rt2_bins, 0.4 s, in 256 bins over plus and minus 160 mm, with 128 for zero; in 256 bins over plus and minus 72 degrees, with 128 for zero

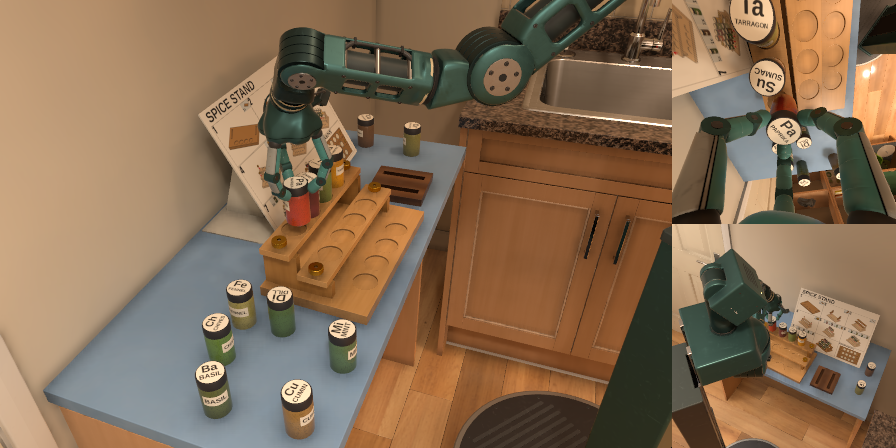R 338 479 194, 0 -1 -100, -100 4 0, 36, tips 0 -26 152, 23 13 152, -23 13 152. Base. Camera -411 803 680, 72 -38 -57, -49 -87 -3

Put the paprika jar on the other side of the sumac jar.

0 132 131 124 128 128 128 217 128 128 128 128 128 128 128 128 128 128 128 128
